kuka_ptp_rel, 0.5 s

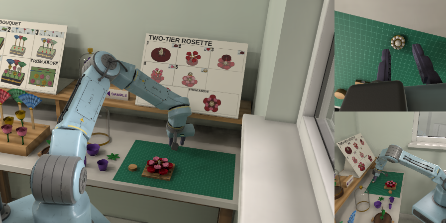R joints 134 -63 127 93 -79 -68 96, 633 200 36, 16 29 -94, 88 -48 0, 35. Torso joints 460. Camera -261 -729 775, 61 67 -42, 75 -66 5

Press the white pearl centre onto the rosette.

PTP_REL {A1 0.14, A2 -2.04, A3 0.87, A4 -1.48, A5 1.14, A6 0.89, A7 -0.03}
